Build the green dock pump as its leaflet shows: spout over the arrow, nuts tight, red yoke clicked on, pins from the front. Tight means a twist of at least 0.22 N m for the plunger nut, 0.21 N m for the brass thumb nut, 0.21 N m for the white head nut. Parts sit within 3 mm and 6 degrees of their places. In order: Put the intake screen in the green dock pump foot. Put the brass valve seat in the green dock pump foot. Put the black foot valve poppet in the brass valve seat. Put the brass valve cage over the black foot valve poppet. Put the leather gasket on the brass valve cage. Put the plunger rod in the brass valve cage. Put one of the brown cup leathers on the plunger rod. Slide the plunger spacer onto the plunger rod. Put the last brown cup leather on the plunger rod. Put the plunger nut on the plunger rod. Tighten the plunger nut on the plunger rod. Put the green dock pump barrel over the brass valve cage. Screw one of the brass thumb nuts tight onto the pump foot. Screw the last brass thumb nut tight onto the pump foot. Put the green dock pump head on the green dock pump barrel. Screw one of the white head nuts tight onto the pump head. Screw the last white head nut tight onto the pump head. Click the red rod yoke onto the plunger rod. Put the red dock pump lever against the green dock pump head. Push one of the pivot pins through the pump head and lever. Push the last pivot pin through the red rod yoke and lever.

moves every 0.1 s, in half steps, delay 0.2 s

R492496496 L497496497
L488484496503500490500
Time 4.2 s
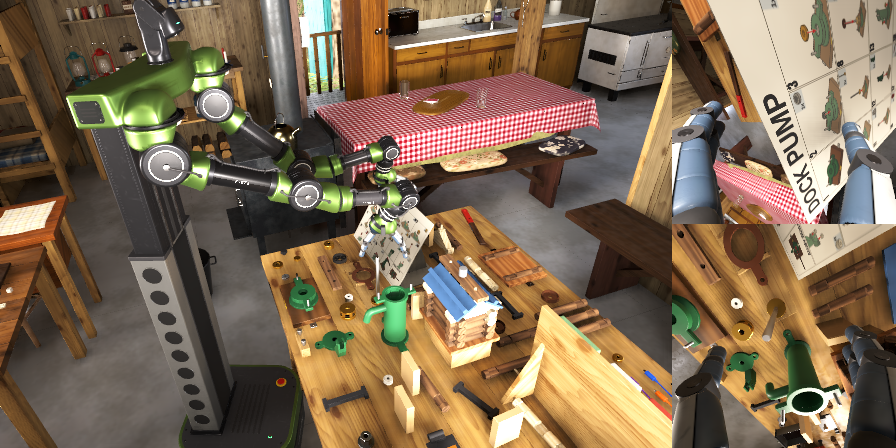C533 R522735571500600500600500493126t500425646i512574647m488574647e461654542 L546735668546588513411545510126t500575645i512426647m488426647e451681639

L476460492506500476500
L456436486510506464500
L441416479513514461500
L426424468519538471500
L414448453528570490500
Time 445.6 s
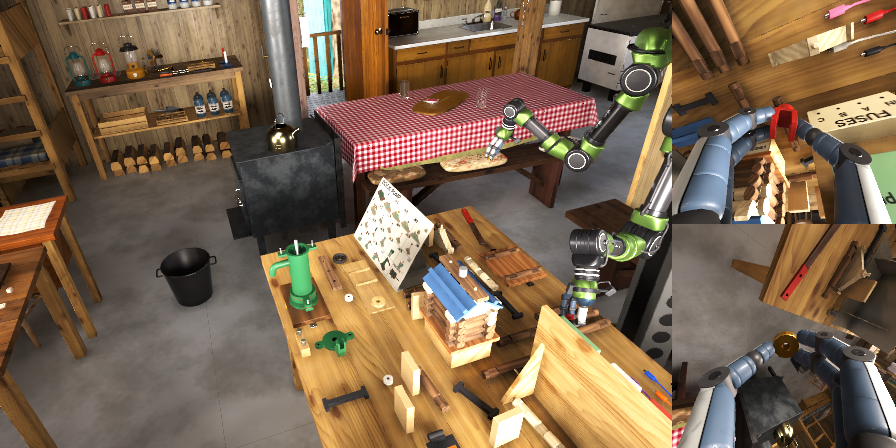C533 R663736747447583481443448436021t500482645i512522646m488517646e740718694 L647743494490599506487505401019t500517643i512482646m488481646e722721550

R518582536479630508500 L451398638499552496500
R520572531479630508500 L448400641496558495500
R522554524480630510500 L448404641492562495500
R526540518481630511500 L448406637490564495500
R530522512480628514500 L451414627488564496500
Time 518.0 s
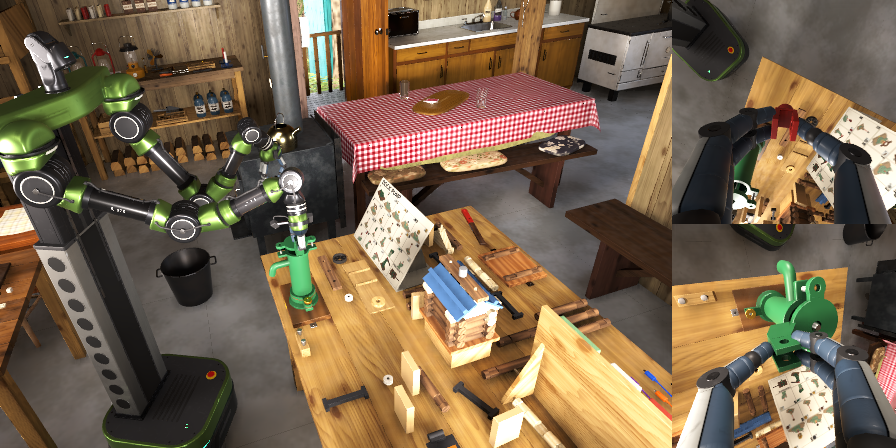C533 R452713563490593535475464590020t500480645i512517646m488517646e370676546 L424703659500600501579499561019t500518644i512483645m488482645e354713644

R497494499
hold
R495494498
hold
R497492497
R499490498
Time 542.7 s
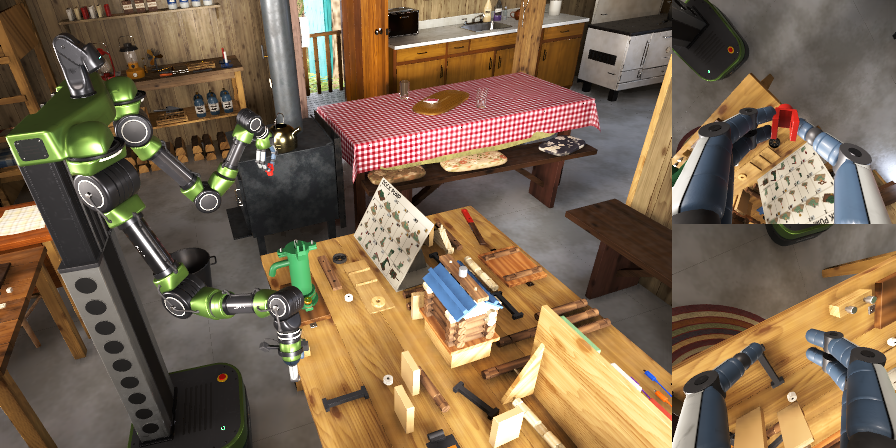C533 R456759477501596528496472596047t500467646i512532647m488532647e376717508 L414703691500600501548499588019t500518644i512483645m488482645e356713649

B534479566
B530481557
B524485547
B518488536
B512492524
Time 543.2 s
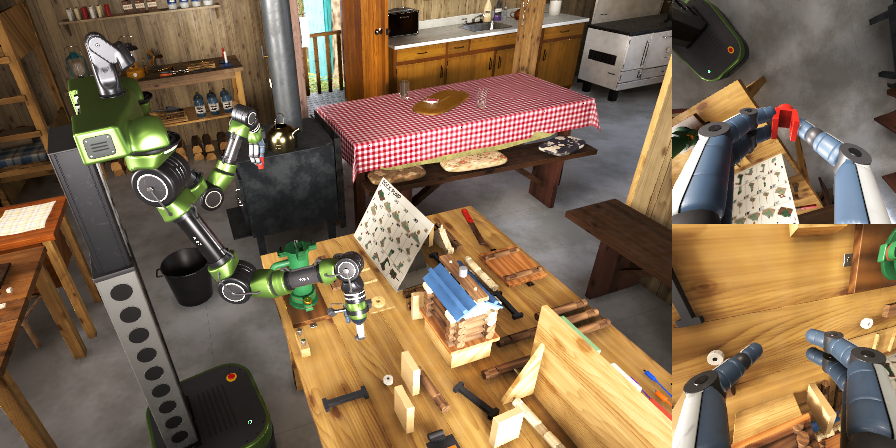C533 R497759512494596527473472592047t500467646i512532647m488532647e410717521 L403703708499600501524499597019t500518644i512483645m488482645e356713653

B505496511
hold
hold
hold
hold
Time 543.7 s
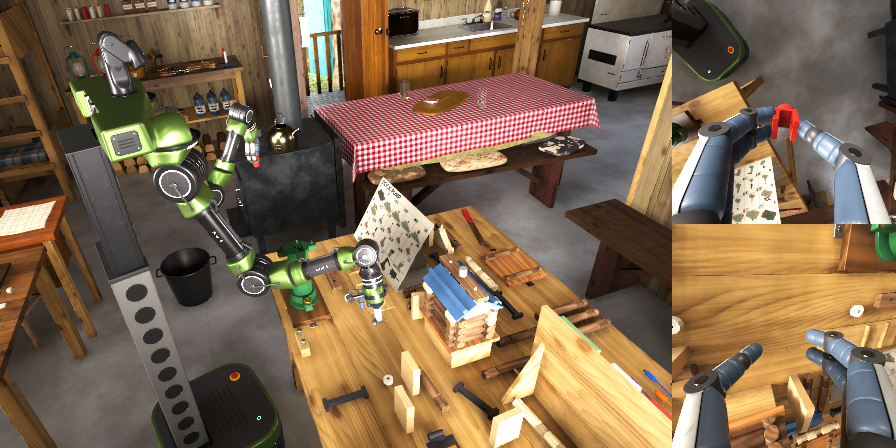C533 R506759524491596527466472590047t500467646i512532647m488532647e420717527 L398703712499600501517499599019t500518644i512483645m488482645e356713654

hold
hold
hold
hold
hold
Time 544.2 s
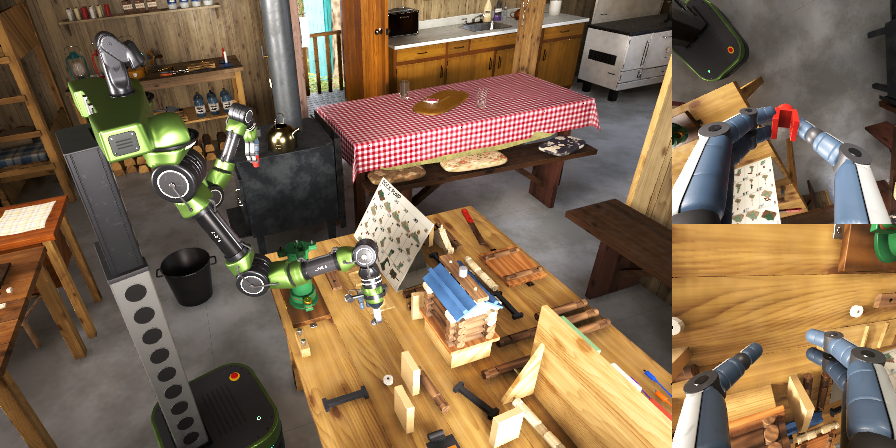C533 R506759524492596527466472590047t500467646i512532647m488532647e420717527 L398703712499600501517499599019t500518644i512483645m488482645e356713654

hold
hold
R505502473492502501500
R513504442481506501500
R521504402473510502500
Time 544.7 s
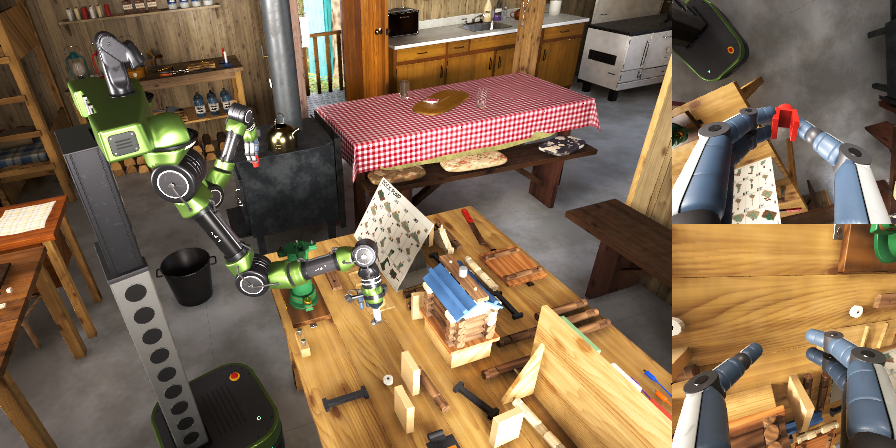C533 R506759524492596527466472590047t500467646i512532647m488532647e420717527 L397703712499600501517499599019t500518644i512483645m488482645e356713654

R526504375470514500500
R531512360471514498500
R534522361474510495500
R530538376478504493500
R527548396481498490500
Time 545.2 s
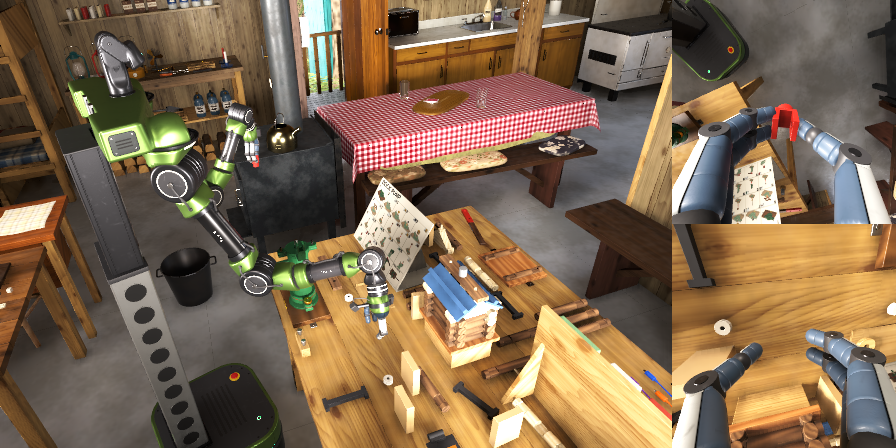C533 R510760506492599513472485595048t500467646i512532647m488532647e424715524 L398703712499600501517499599019t500518644i512483645m488482645e356713654

R521554420485494489500
R517550442489492489500
R510536464
R504520483496496495500
hold
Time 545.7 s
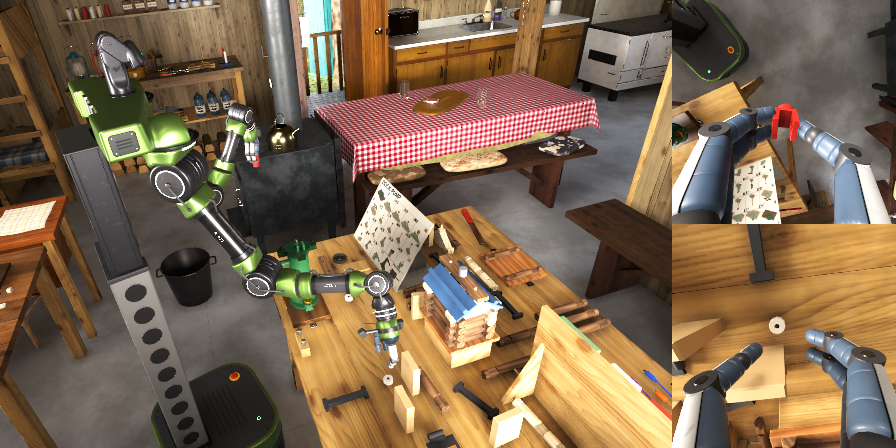C533 R516769486497600502471498596048t500467646i512532647m488532647e428713519 L398703712499600501517499599019t500518644i512483645m488482645e356713654

hold
R496500500499500498500
hold
hold
hold
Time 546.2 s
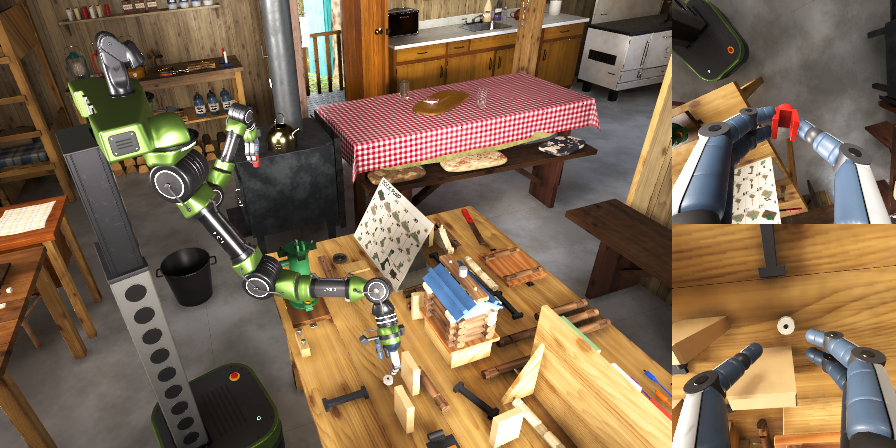C533 R517772484500600500469500595048t500467646i512532647m488532647e427713519 L398703712499600501517499599019t500518644i512483645m488482645e356713654

hold
hold
R498522501
R499546503
R497566503
R497570503
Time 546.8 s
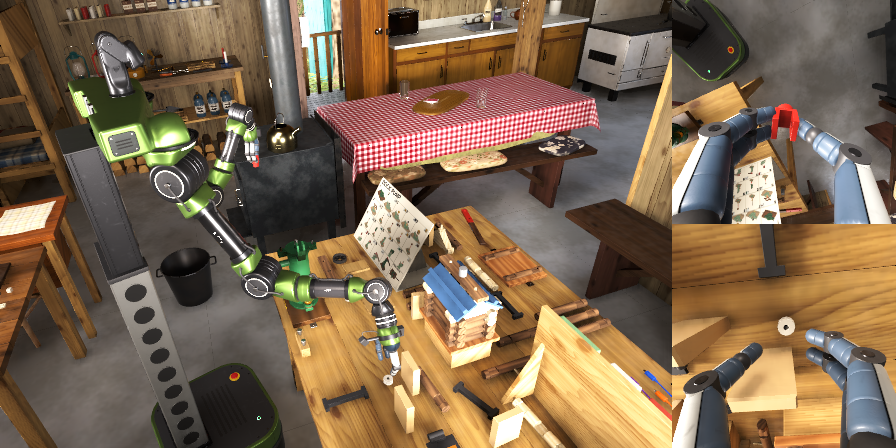C533 R517773484500600500470500595048t500467646i512532647m488532647e427713519 L398703712499600501517499599019t500518644i512483645m488482645e356713654

R496566501
R496558501
R498548501
R498538501
R498524501
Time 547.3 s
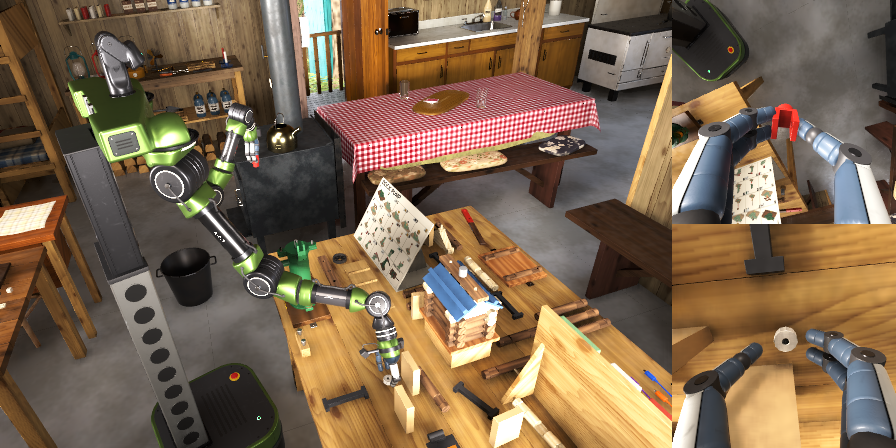C533 R517786484500600500470500595048t500467646i512532647m488532647e429712519 L398703712499600501517499599019t500518644i512483645m488482645e356713654

hold
hold
hold
hold
Rt500509500i500492500m500491500
Rt500512500i500488500m500487500
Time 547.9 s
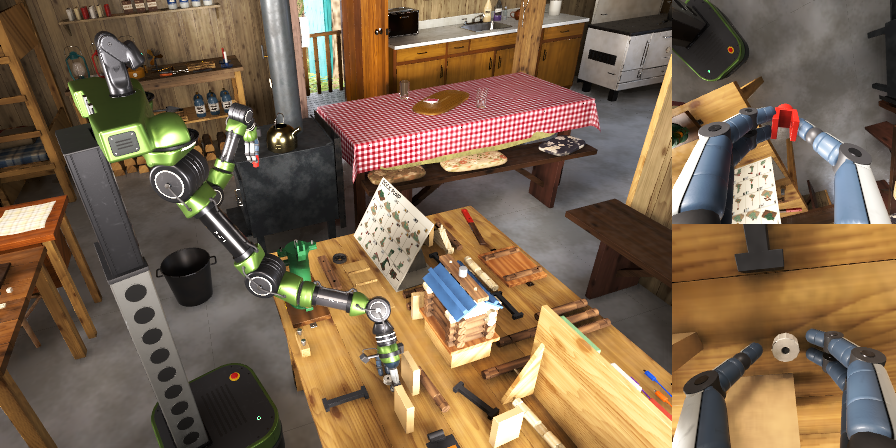C533 R517790484500600500470500595048t500467646i512532647m488532647e430711518 L398703712499600501517499599019t500518644i512483645m488482645e356713654

Rt500512500i500488500m500487500
Rt500504499i500497499m500496499
Rt500513495i500490497m500490496
Rt500502499i500498499m500497499
Rt500506499i500495499m500494499
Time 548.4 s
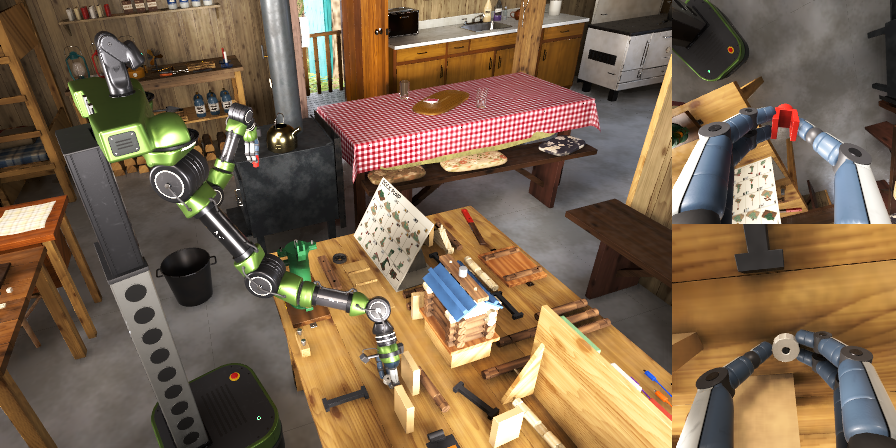C533 R517790484500600500470500595025t500479645i512521646m488520647e430711518 L398703712499600501517499599019t500518644i512483645m488482645e356713654

Rt500511497i500490498m500490498
Rt500517494i500486496m500486496
Rt500515494i500487496m500487496
Rt500513495i500489496m500489496
Rt500511496i500491497m500491497
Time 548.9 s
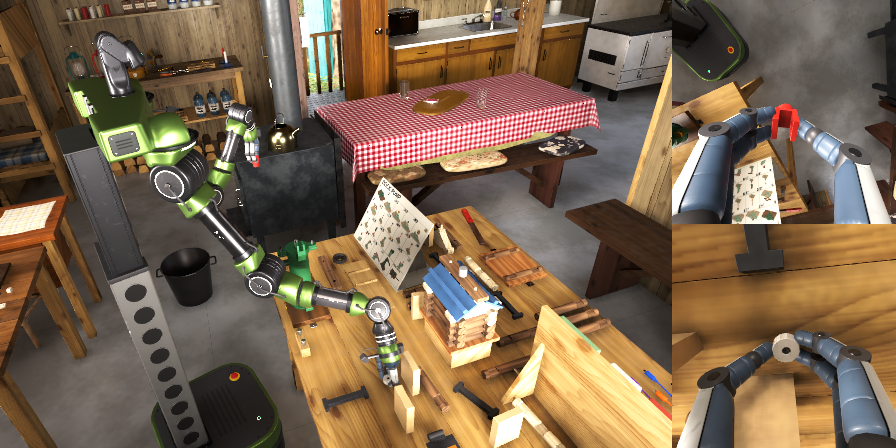C533 R517790484500600500470500595020t500482645i512519646m488518646e430711518 L398703712499600501517499599019t500518644i512483645m488482645e356713654

Rt500510497
Rt500509497m500492497
Ri500492497
Rt500508497i500493498m500493498
hold
R497486499
